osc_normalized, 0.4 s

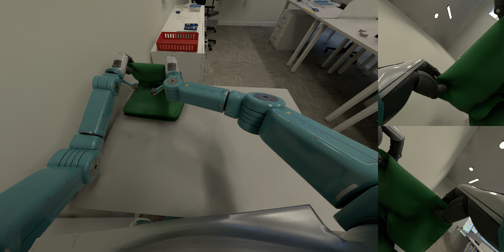R 745 20 183, 75 -1 -66, 66 -1 75, 1, tips 19 42 123, 21 60 126, 3 56 125. L 788 216 184, 75 -7 -66, -66 6 -75, 1, tips 18 -42 122, 22 -60 126, 3 -57 124. Base. Head -6 54. Camera 161 -7 522, 58 -6 -81, -10 -100 0

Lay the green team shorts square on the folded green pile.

[-0.091, 0.016, -0.057, 0.001, 0.009, -0.012, 1.00, 0.000, 0.000, 0.000, 0.000, 0.000, 0.000, 0.000, 0.000, 0.000, -0.091, 0.016, -0.060, 0.002, 0.015, 0.006, 1.00, 0.000, 0.000, 0.000, 0.000, 0.000, 0.000, 0.000, 0.000, 0.000, 0.000, 0.000, 0.000, 0.000, 0.000]
